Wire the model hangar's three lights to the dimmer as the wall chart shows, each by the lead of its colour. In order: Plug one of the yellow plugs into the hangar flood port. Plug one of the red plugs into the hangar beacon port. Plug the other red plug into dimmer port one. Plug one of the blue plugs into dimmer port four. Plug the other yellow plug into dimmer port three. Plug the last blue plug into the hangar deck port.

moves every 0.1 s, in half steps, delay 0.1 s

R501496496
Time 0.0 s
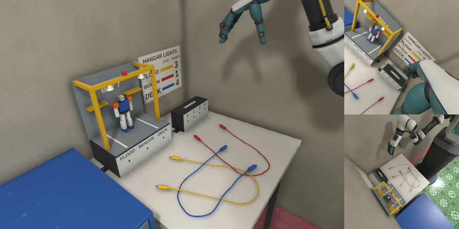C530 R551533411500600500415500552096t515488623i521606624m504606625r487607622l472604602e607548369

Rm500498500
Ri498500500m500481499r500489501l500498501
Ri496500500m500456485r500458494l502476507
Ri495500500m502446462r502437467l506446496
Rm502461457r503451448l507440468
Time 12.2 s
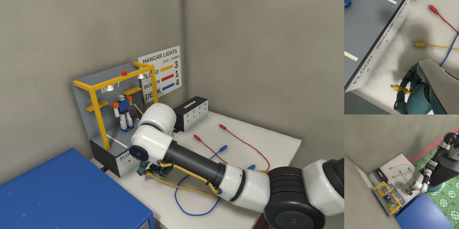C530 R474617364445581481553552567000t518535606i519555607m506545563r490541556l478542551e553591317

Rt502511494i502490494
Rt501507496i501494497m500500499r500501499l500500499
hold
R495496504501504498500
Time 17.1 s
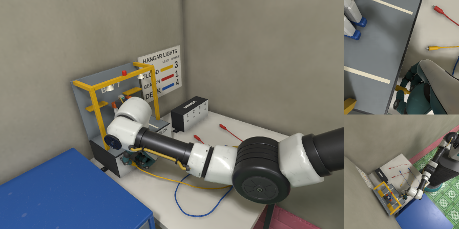C530 R462618376444582488565552555000t519535606i519555607m507545563r490543556l478542551e539576323

hold
R505496496500500500500t502511494i502490494
Rt500503499i500497499
R506496495500498500500t500498500i500501500
Rt500497500i500503500
R505498496500498500500t500494500i499508499m500500501r500499501l500500501
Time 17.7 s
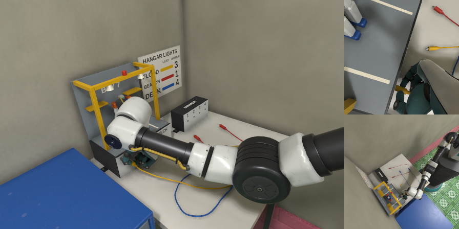C530 R462618376444582488565552555002t519533607i518556608m507545563r490543556l478542551e539576323

R504494495t499492500i499511499m500499505r500498503l500498503
R509478492503502502500t499496500i499508500m500500506r500497504l501497504
R519458484505504504500i500503501m500500506r500499506l500499504
R548442478509506501500t499501500m500500506r500499505l500500503
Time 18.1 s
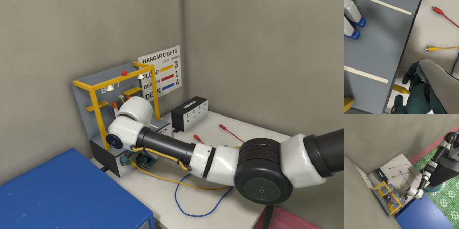C530 R462617375444582487564552556014t518526607i518566607m507544566r490542558l478541553e540577322

R574436480510506497500i500499500m500499505r500500504l500500503
R602452496513504489500
R615474519513500482500r500500502l500500502
R617496551515500476500
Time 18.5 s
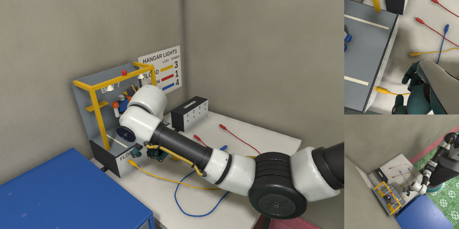C530 R475606373445583495567548557014t517527606i518567608m507544574r490540565l478540558e548585321

R608506572518498476500l501500501
R600512583519498474500
R598514586521498475500
R597512588521500475500
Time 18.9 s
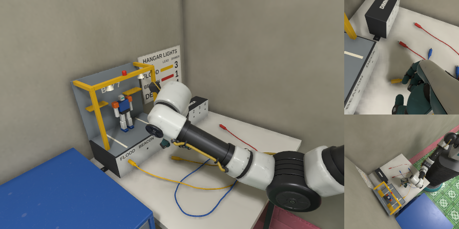C530 R494607384456590503572533561013t517527606i517567608m507543574r490540566l479540559e560590329

R595514587519500477500
R590512581518500479500
R578510570517500480500
R561508555515500483500
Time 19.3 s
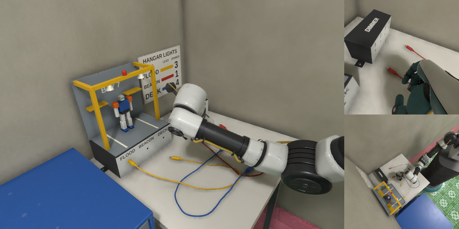C530 R515611404472594517575511565013t517527606i517567608m507543574r490540566l479540559e573591339

R543504539511500488500
R523500519
hold
hold
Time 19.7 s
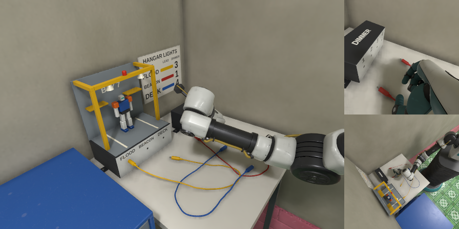C530 R524613413479595524575500566013t517527606i517567608m507543574r490540566l479540559e580590343

hold
R491514508
R479532522
R473552530
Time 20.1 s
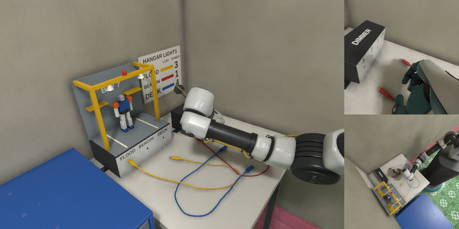C530 R524613414479595524576500566013t517527606i517567608m507543574r490540566l479540559e579590343

R474558528
R484556518
R492544507
R500522500
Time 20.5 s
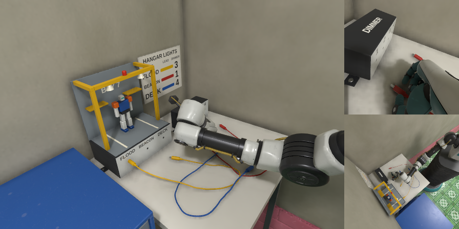C530 R518626420480595523576500565013t517527606i517567608m507543574r490540566l479540559e572589341

hold
hold
hold
Rt500505500i500495500
R501498498500498500500
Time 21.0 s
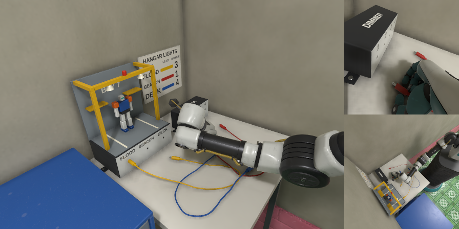C530 R518628420479595524576500566013t518527606i517567608m507543574r490540566l479540559e572589341

Ri501495500
R502498497500498500500i501495500
R502498497500498500500t500502500i501495500
Ri500495500
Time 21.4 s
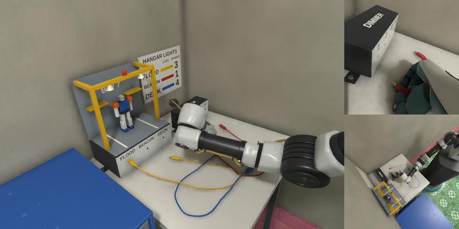C530 R518628420479595523575500566005t518532606i518560608m507543574r490540566l479540559e572589341

R501498498501498498500t499503500i500495500
R501498498501496498500t500505497i501495497m500500499r500500499
Rt501511494i502490493m500500497r500500497l500500498
R502496497t502516491i503486490
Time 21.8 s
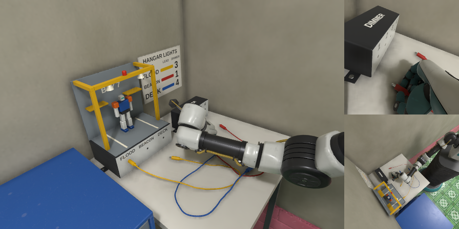C530 R518628420479595523574500568002t518533606i519556608m507543574r490540566l479540559e573589341

R502476497499500502500t501511495i502490494m500500497r500500497l501500497
R499452494498500503500t501505498i501494497m500500497r500500497
R492426484495500506500t501504498i501495497m500500497r500500497l501500498
R480414466493500510500i501495497m500500497r500500497l500500498
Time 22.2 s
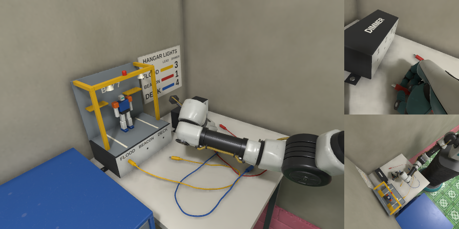C530 R518625419478595522573501568000t517535605i519556607m507544570r490540562l479540556e574589342

R460428436488496513500m500500497r500500497l500500498
R443452411484492515500t501506497i502493496m500500497l500500498
R434476394483490517500t501508496i502491495m500500497r500501498l500501498
R432486390483488517500t501510495i502489494
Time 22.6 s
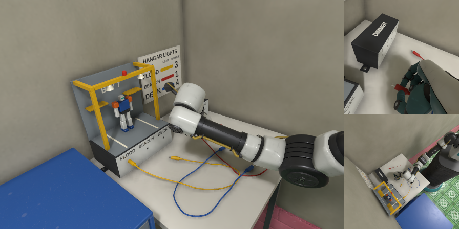C530 R510611406469594513570514570000t518535605i519557607m507544565r490540559l479540553e571589341

R432496390481488519500t502511494i502488493m500501498l500501499
R430500396480488517500t502513493i501487492r499501499l500501499
R431516415481488516500t502509495i501491494m500501499
R434530442485490514500t502507497i502493496r500501499l500501499
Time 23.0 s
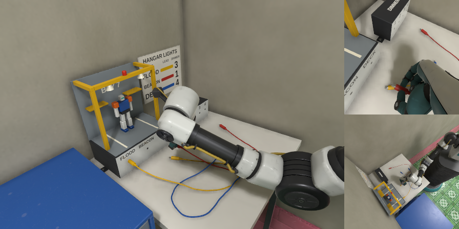C530 R496611385458591499563530572000t517535605i519556607m507545563r490541557l478541552e565592330

R452538475490494510500t502504498i501495497r500501499
R471534499492496507500t502505498i501494497
R490520507t501505497r500502499
R496506505
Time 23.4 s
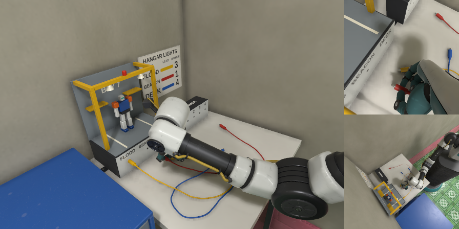C530 R487618380453588490557539572001t518535605i519557607m507545563r490542556l478542551e561592325

Rt501504498i500494497
hold
hold
R485494514498506499500
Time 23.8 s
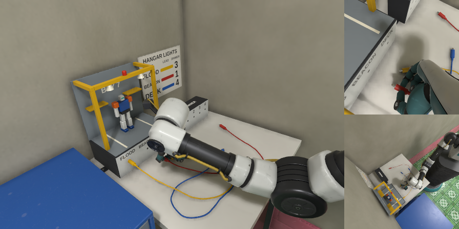C530 R487619380453588490557539572001t518535606i519557607m507545563r490544555l478542551e560592325

R469492529496512495500
R460490538496514495500
R464492533498510496500t501506497i501493496
R472492524498506499500t502508496i502491495
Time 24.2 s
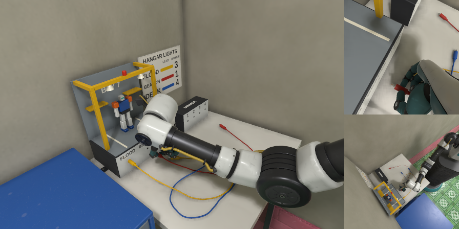C530 R481618386455589491563539567001t518535606i519557607m507545563r490544555l478542551e553586328

R481492516t501510495i502490494
R489494509t501506497i501494496
R492496507t501504497i501495497
R492496507
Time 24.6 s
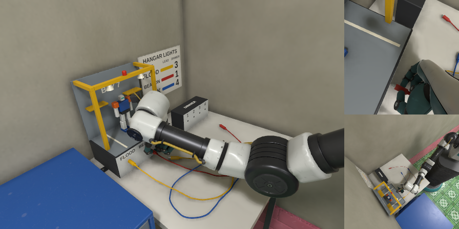C530 R477618389455589491564539566001t518535605i519556607m507545563r490544555l478542551e548581329

R494496505
R496496502
Rt501506497i501493496
Rt502507497i502491495
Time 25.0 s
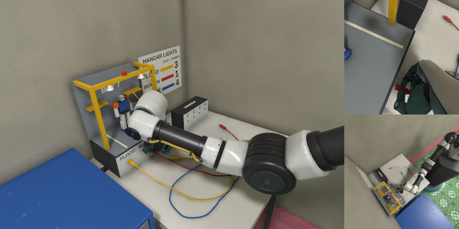C530 R476618390455589492564539566001t518535605i519557607m507545563r490544555l478542551e546579330

Rt502509496i502489494
Rt502511494i502488493
R497494500t503514492i503486491
R493494502
